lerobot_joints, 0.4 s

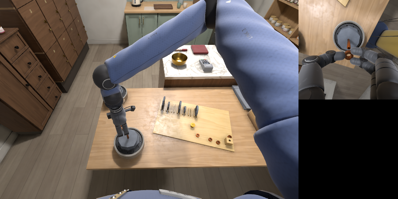R joints 98 2 -113 118 -67 -4 6, 497 147 1053, 0 0 -100, -95 -31 0, 12, tips 0 -19 158, 15 15 160, -15 16 160. Torso joints 917. Base. Head 0 50. Camera 135 -2 1728, 64 0 -77, 0 -100 0
{"j1.pos": 97.9, "j2.pos": 1.7, "j3.pos": -112.8, "j4.pos": 118.2, "j5.pos": -66.7, "j6.pos": -3.8, "j7.pos": 6.4, "grip.pos": 8, "thumb_x.pos": 0.0, "thumb_y.pos": -19.4, "thumb_z.pos": 158.3, "index_x.pos": 15.2, "index_y.pos": 15.2, "index_z.pos": 160.1, "middle_x.pos": -15.2, "middle_y.pos": 15.8, "middle_z.pos": 160.2, "t1.pos": 917.1, "forward.pos": 0.0, "left.pos": 0.0, "turn_left.pos": 0.0, "pan.pos": 0.1, "tilt.pos": 49.9}

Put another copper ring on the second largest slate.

{"j1.pos": 97.8, "j2.pos": 2.4, "j3.pos": -113.1, "j4.pos": 118.4, "j5.pos": -66.6, "j6.pos": -4.1, "j7.pos": 5.8, "grip.pos": 0, "thumb_x.pos": 0.0, "thumb_y.pos": -16.1, "thumb_z.pos": 157.3, "index_x.pos": 15.2, "index_y.pos": 11.5, "index_z.pos": 158.2, "middle_x.pos": -15.2, "middle_y.pos": 11.0, "middle_z.pos": 157.4, "t1.pos": 917.1, "forward.pos": 0.1, "left.pos": -0.1, "turn_left.pos": 0.0, "pan.pos": 0.1, "tilt.pos": 49.9}
